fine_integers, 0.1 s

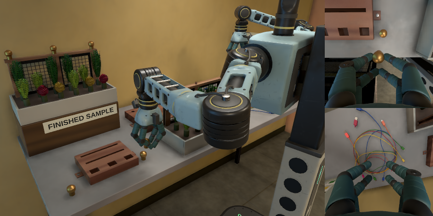R 362 -319 249, -1 1 -100, 42 91 0, 30, tips 19 -23 131, 19 23 131, -19 23 131, -19 -24 131. L 266 419 107, 1 0 -100, -19 -98 0, 19, tips 18 16 130, 19 -18 131, -19 -5 126, -19 6 126. Base. Camera -248 900 552, 63 -66 -41, -73 -69 0
36211,-31851,24919,-6692,-30626,-60,3030,1879,-2323,13067,1857,2327,13101,-1857,2303,13096,-1857,-2395,13150,26603,41912,10664,31264,-2999,167,1866,1833,1636,13040,1857,-1850,13124,-1857,-547,12642,-1857,605,12622,0,0,0

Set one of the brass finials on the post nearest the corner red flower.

36238,-31846,24916,-6690,-30624,-86,2996,1879,-2327,13063,1857,2294,13099,-1857,2316,13092,-1857,-2378,13133,27243,41280,17721,31254,-3019,81,382,1831,110,12464,1857,581,12109,-1857,343,12121,-1857,-303,12100,5,14,-2
